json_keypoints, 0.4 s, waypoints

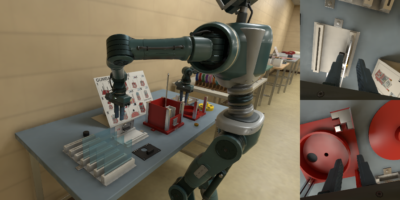R 396 -280 806, 1 0 -100, 100 0 1, 28. L 445 289 836, 0 -1 -100, 100 -1 0, 26. Base. Camera -232 909 1255, 58 -74 -33, -77 -63 6
{"right": {"points": [394.5, -279.7, 925.9, 371.8, -279.9, 805.7, 419.4, -280.1, 806.1]}, "left": {"points": [445.4, 289.9, 956.4, 468.5, 288.4, 836.4, 422.2, 288.8, 836.4]}, "base": [0.0, 0.0, 0.000]}

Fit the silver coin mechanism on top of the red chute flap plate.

{"right": {"points": [394.6, -279.6, 925.9, 371.8, -279.8, 805.7, 419.4, -280.0, 806.1]}, "left": {"points": [446.1, 289.1, 898.4, 469.2, 287.8, 778.4, 422.9, 287.9, 778.4]}}
